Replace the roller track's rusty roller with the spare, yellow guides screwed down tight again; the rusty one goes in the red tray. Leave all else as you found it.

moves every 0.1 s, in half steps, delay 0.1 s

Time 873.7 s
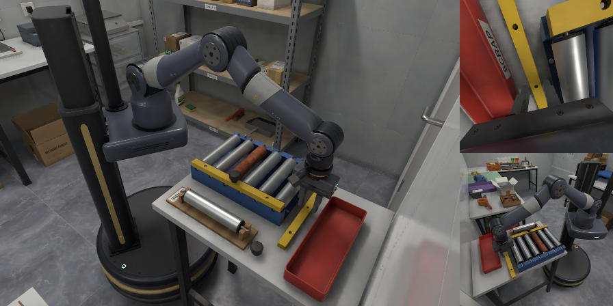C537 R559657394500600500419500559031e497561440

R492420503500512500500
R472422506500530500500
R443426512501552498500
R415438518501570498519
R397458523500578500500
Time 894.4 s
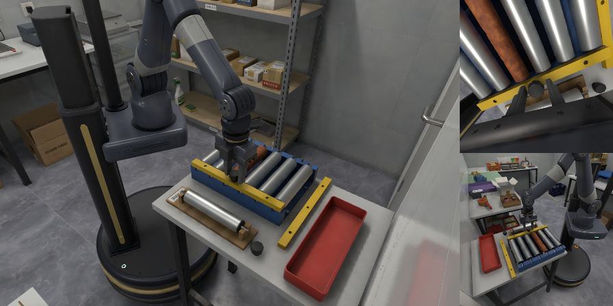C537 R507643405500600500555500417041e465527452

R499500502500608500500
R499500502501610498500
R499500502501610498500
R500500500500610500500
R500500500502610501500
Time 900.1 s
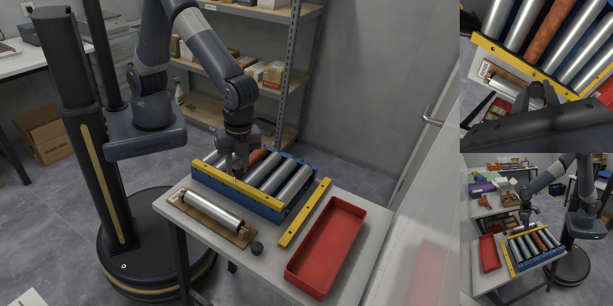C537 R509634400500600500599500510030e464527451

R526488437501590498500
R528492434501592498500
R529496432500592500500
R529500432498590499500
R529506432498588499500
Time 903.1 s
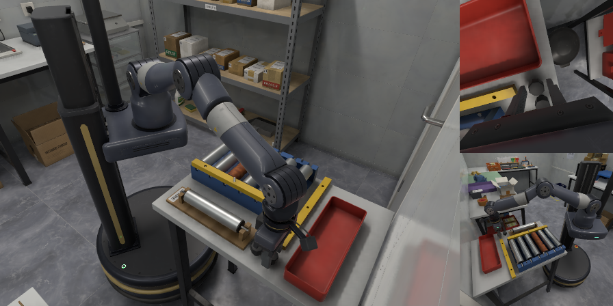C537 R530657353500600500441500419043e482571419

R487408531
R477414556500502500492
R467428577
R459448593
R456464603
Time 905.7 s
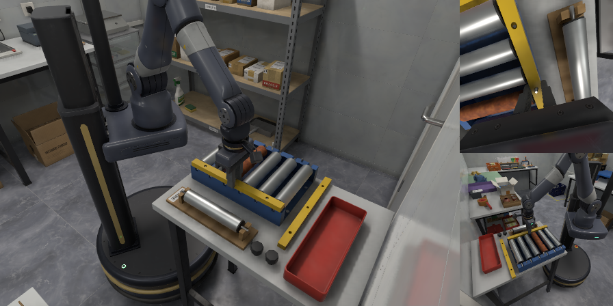C537 R507648405500600500440500420021e467529450

hold
R500498500
R500494500
R500486500
R499478502
R499470502
R499462502
R499454502
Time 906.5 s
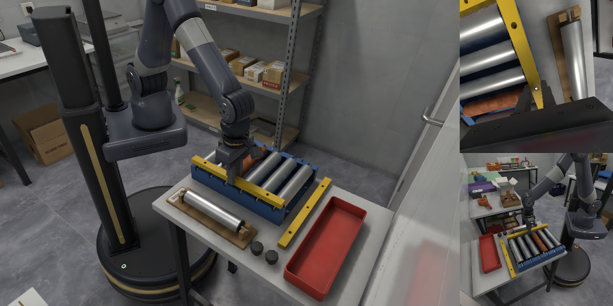C537 R507643405501600500440500420021e465526452

R499452502
R500460500
R500472500
R499486502
hold
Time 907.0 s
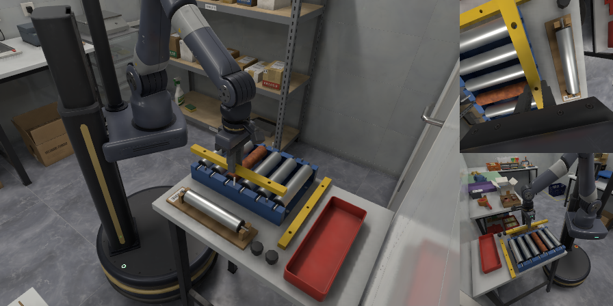C537 R507634405501600500440500420021e462524456

hold
R500498500
R503498499
R513498497500506500500
R527498495500514500500
R552498490500528500500
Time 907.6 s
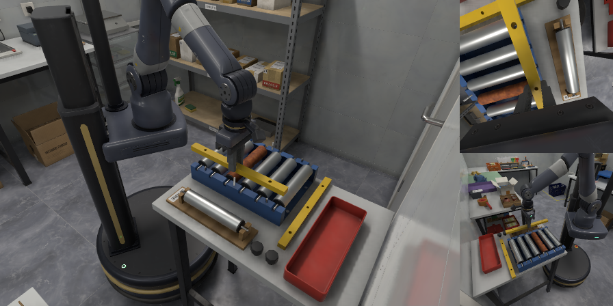C537 R508633405500600500439501421021e462524456

R574496485500544500500
R584496483500554500500
R581494484501558498500
R577494484499560497500
R572496484498560499500
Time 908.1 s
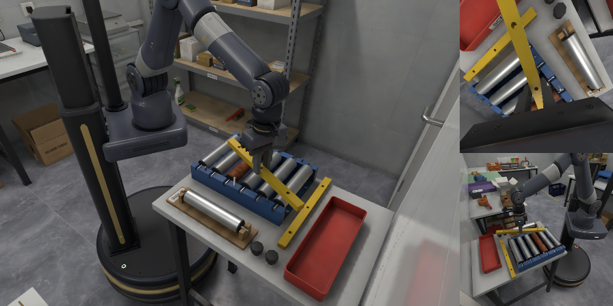C537 R527632401500600500412500452021e473531451

R570498485500560500500
R567500486501560498500
R564502487499560497500
R560506487499560497500
R559510489501560498500
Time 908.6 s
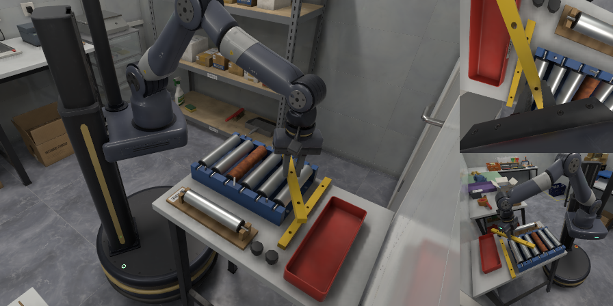C537 R547633397500600500401500511021e487544446

R554516491500558500500
R542532492500556500500
R529548494501550498500
R517568497501530498500
R504576500
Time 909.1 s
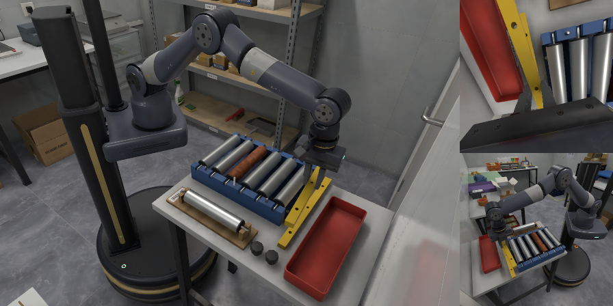C537 R559642394500600501418500558021e495557442

R500568500498500499500
R498550499
R497536501
R497524501
R499510502
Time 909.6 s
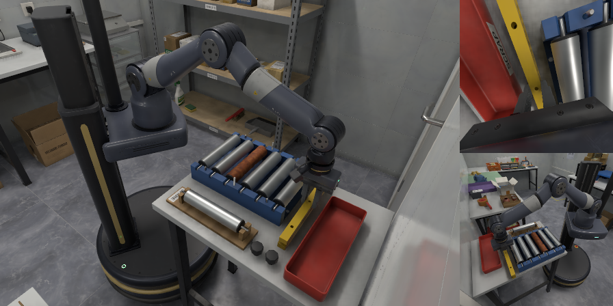C537 R560657394500600500419500559021e498562440

hold
hold
hold
R497500501500500500510
hold
hold
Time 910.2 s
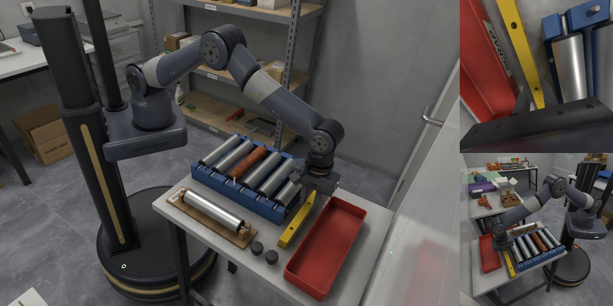C537 R559658394500600500419500559029e498563440

hold
R499492502
R499480502
R499462502
R499442502
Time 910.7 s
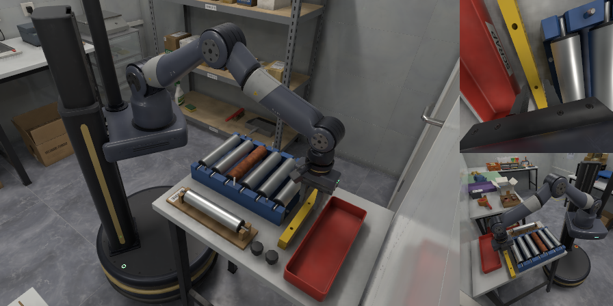C537 R560655394500600500419500559031e497561440

R496430505
R488428510
R469436527
R441454551
R421472570500502500513
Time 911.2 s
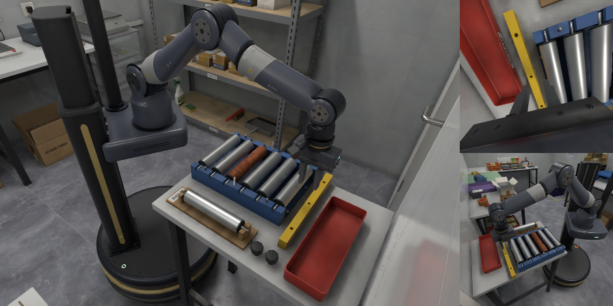C537 R555639398500600500419500559031e493551444

R414486576
R411496577
R411502577
R414508576
R416514575
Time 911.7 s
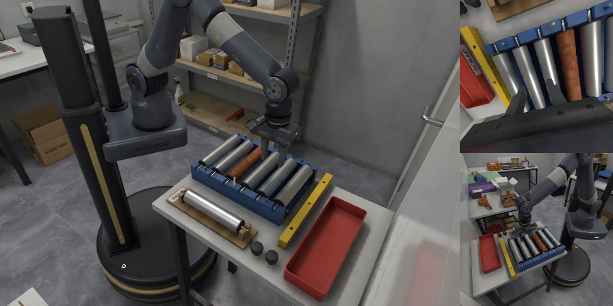C537 R532637418500600499420501559044e477530457

R429524563
R448532548
R469536527502500501500
R486536511
R496536503
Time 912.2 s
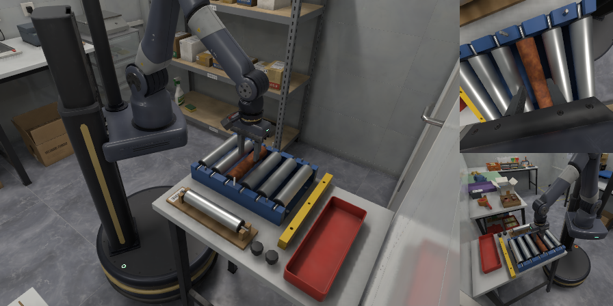C537 R518645431500600500420500559044e469524464

R500534500
R500530500
R500526500
R500518500
hold
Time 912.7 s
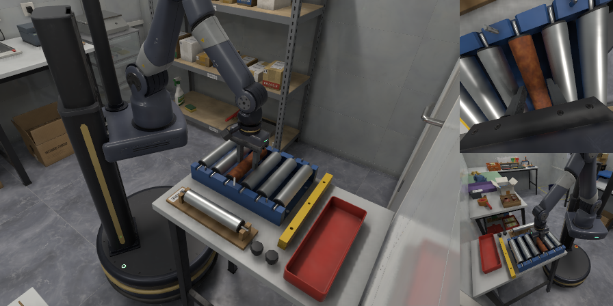C537 R517653431500600500420500559044e474528460

hold
hold
R499500502
R499500502500500500460
R497500501500500500460
R497498501500500500461
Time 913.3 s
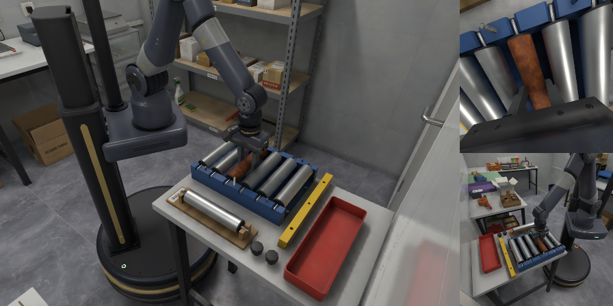C537 R517654431500600500420500559038e474528460

hold
R500498500
R500496500
R500492500
R500482500
R500470500
R499454502
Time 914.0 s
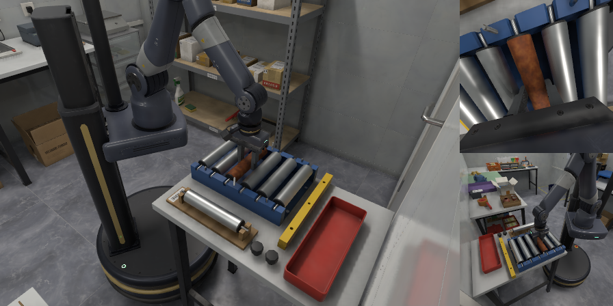C537 R517652431500600500420500559037e473527461

R501438498
R517436484497500496500
R535444466496500494500
R556462445495500493500
R573478429493500492500
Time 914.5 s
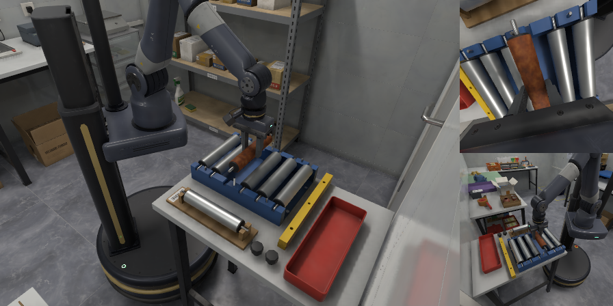C537 R523637426503600498420503559037e469524463

R580492423493500492500
R580498423494500490500
R580504423494500490500
R581508422493500492500
R581512422493500492500
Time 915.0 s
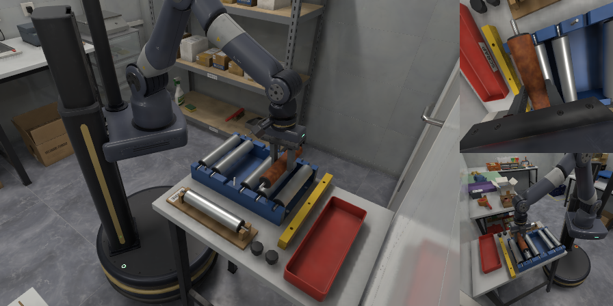C537 R542636407510599493420512559037e479533454

R581516422493500492500
R580520423495500493500
R576524428495500493500
R571528432495500493500
R560528442496500494500
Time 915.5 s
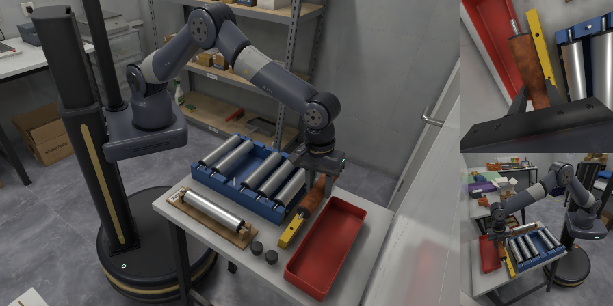C537 R564641386515598488421519558037e493553442

R542522460
R525514477
R509504491
R501498498
hold
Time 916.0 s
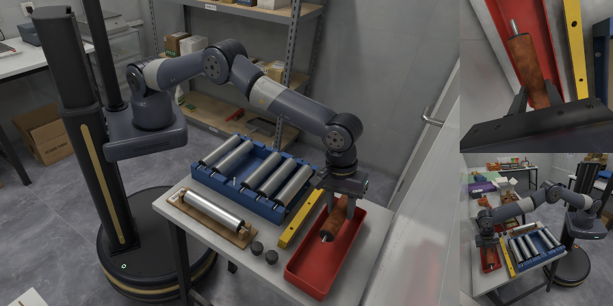C537 R575647377518598487422522558037e499570436

hold
hold
hold
R499496502
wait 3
R492498494498500499500
R484502483
R476506468499500497500
R470512461
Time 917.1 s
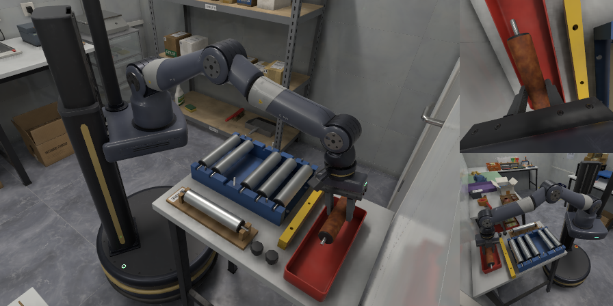C537 R573648374518597486422523558037e498571434

R470518461498500499500
R477526466
R486536480498502499500
R494540495
R497532501
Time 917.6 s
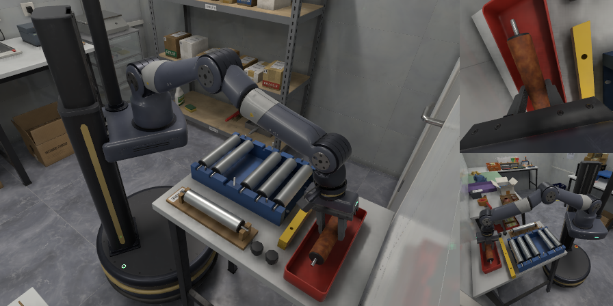C537 R567655366519597486422524558037e496574430

R499522502
R499510502
hold
hold
R497500501500500500510
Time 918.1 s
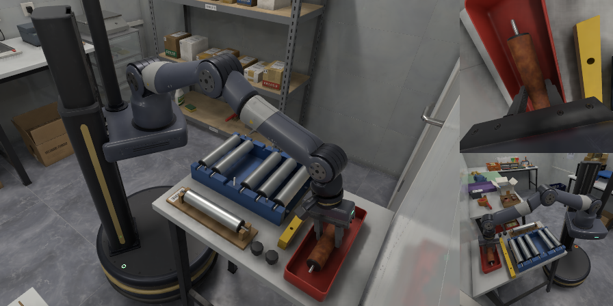C537 R567660366519597485422524558037e497577429

hold
hold
R499498502
R499492502
R499480502
